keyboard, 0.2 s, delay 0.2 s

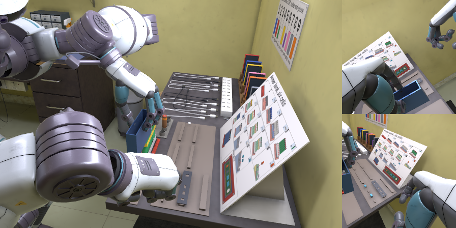R -34 408 370, -12 95 29, 93 1 36, 11, tips 24 36 133, 26 80 136, 9 54 93. L -70 372 593, 4 100 0, -98 4 19, 21, tips 20 -36 153, 30 -77 155, 6 -79 154. Base. Camera 578, 2 50 87, 100 -4 0

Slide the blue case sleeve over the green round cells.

R> x1 L> d5 r26 w36 x14
